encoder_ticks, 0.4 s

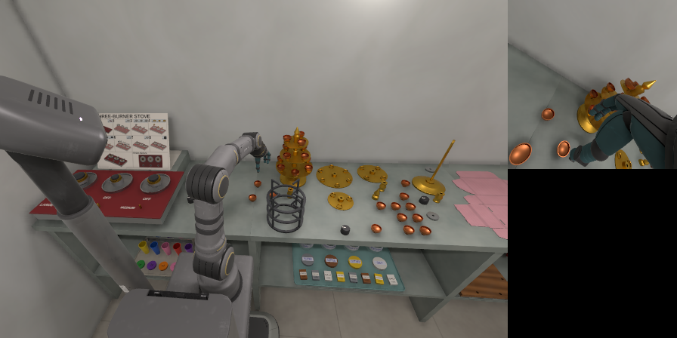R joints 14 4 -1 103 -10 37 16, 510 -122 1067, 0 0 -100, 91 -41 0, 60, tips 13 3 105, 18 76 106, 4 76 105. Torso joints 533. Base. Camera -296 -177 1678, 78 9 -61, 8 -100 -4
2202,2093,2038,3220,1938,2465,2229,60,13,3,105,18,76,106,4,76,105,533,0,0,2048

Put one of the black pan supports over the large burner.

2201,2092,2038,3221,1936,2465,2232,60,13,2,105,18,76,105,4,76,105,533,0,-31,2048
